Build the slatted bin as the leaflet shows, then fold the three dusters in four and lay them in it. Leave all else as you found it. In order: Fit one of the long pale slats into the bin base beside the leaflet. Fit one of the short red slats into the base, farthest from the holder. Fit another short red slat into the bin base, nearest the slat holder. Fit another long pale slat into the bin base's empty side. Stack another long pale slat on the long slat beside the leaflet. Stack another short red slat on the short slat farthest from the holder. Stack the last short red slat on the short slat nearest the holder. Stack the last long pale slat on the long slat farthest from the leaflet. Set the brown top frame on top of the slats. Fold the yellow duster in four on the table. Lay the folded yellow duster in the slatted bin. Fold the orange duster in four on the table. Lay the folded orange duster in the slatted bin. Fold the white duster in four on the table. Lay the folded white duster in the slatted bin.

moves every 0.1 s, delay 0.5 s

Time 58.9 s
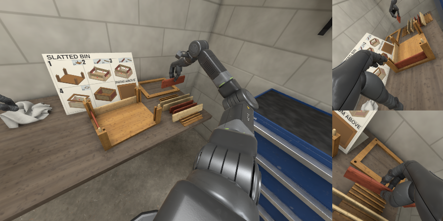C541 R519573413500600500435500576003t516537624i527554625m504556625r490542556l478542551e580557340 L392567300520594529446535423096t515512623i521394624m504394625r487393622l472396602e391568207 E446536

R484498485500480500500
R485499484500480500500
R485498484500480501500
R485499484500481501500
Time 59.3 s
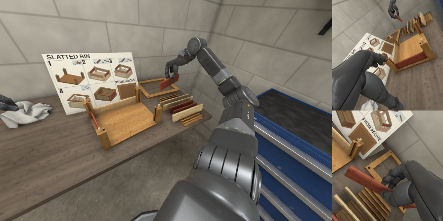C541 R513572407500600500416500555003t516537624i526555625m504555625r490543556l478542551e579554341 L393566300520594529446535423096t515512623i521394624m504394625r487393622l472396602e391568207 E446536

R484499485500481500500e490488506
R484498485500480500500t502534482i494480490
R484498485500480500500
R485498485500480500500
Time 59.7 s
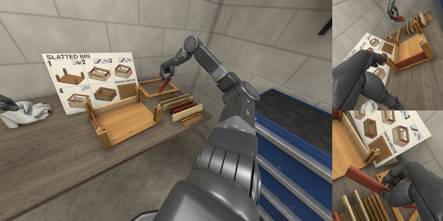C541 R507572402501600500406501533003t516537624i526555625m504555625r490543556l478542551e578551342 L393566300520594529446535423096t515512623i521394624m504394625r487393622l472396602e391568207 E446536

R485499484500480500500i499481491
R485498484500480500500
R484498484500481500500t504533483i502482492
R484498485500481500500
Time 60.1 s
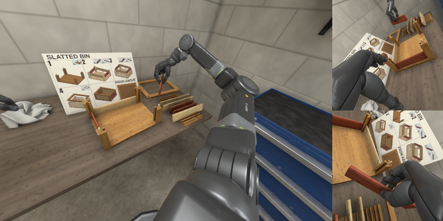C541 R500573396500600500400500503003t515538624i522555625m504555625r490543556l478542551e573545344 L393566300520594529446535423096t515512623i521394624m504394625r487393622l472396602e391568207 E446536

R484499484500480500500
R484498485500480500500i492480490
R485498484500480500500
R485499485500481500500
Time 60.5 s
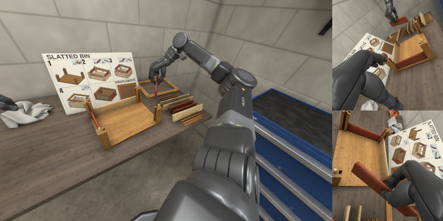C541 R494572390500600500403500476002t515538624i516556625m504554624r490543556l478542551e568540345 L393566300520594529446535423096t515512623i521394624m504394625r487393622l472396602e391568207 E446536

R489507488500486500500
R493513493500492500500t507535483i495482491
R498515497500497500500
R500511498
